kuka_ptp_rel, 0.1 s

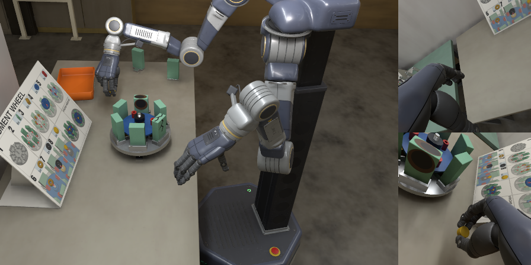R joints 19 34 -5 70 39 -95 -74, 534 -222 101, -1 0 -100, 42 91 -1, 14, tips 15 35 124, 23 61 125, 6 65 125, -10 43 56, -22 42 51. L joints 75 32 -21 120 46 -115 -22, 341 420 274, 0 0 -100, -100 0 0, 96, tips 15 12 123, 21 -106 124, 4 -106 125, -13 -107 122, -28 -104 102. Torso joints 662. Base. Camera 527 1099 987, -19 -74 -64, -98 22 4

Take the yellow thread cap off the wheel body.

R: PTP_REL {A1 0.37, A2 -0.07, A3 0.12, A4 -3.90, A5 0.00, A6 2.83, A7 -2.86}
R: GRIP(0.0)
